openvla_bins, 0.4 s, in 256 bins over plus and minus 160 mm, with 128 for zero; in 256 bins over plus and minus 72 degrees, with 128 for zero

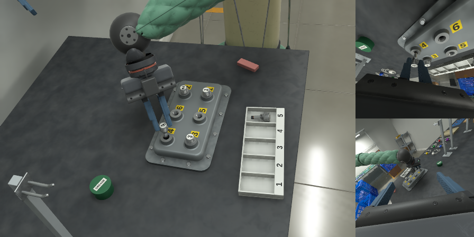R -314 -307 926, 65 67 -37, -74 67 -8, 110. L -35 10 853, 30 91 30, 93 -34 9, 19. Camera 718, -15 -66 -74

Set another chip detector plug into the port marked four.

128 128 128 128 128 128 255 129 133 133 128 128 128 0
